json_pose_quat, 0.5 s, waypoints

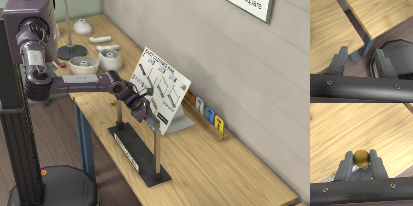R 553 -416 317, 63 -9 -77, -15 -99 0, 28. L 71 380 176, 62 -17 -77, -26 -97 0, 46. Base. Camera 382 -1884 1430, 9 82 -56, 99 -11 0
{"right": {"position": [0.553, -0.416, 0.317], "rotation": [0.024, 0.939, -0.071, 0.335], "gripper": 0.028}, "left": {"position": [0.071, 0.380, 0.176], "rotation": [0.046, 0.933, -0.123, 0.336], "gripper": 0.046}, "base": [0.000, 0.000, 0.000]}

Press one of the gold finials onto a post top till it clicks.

{"right": {"position": [0.555, -0.416, 0.304], "rotation": [0.024, 0.939, -0.071, 0.336], "gripper": 0.000}, "left": {"position": [0.070, 0.380, 0.176]}}
